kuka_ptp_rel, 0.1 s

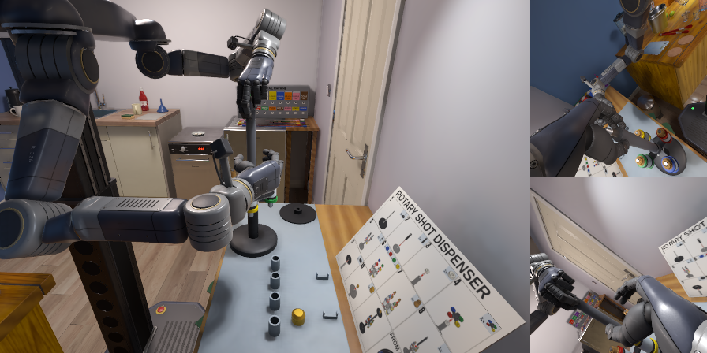R joints 81 37 -76 84 125 -75 5, 440 -176 356, -28 96 1, 96 28 -1, 44, tips 15 17 124, 24 77 126, 6 76 125, -10 40 66, -21 39 59. L joints 19 87 -68 83 110 -84 -43, 421 -33 428, 0 0 -100, 32 95 0, 19, tips 16 -30 124, 24 -63 125, 7 -64 125, -10 -42 57, -21 -41 51. Torso joints 789. Base. Camera 485 -735 565, -3 91 -42, 100 3 0

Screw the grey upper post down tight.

R: GRIP(44.4)
L: PTP_REL {A1 -3.89, A2 0.26, A3 0.43, A4 -5.72, A5 1.71, A6 -6.58, A7 -10.51}
L: GRIP(4.0)
L: SET_ring({ring_x -0.9, ring_y -1.3, ring_z -1.0})
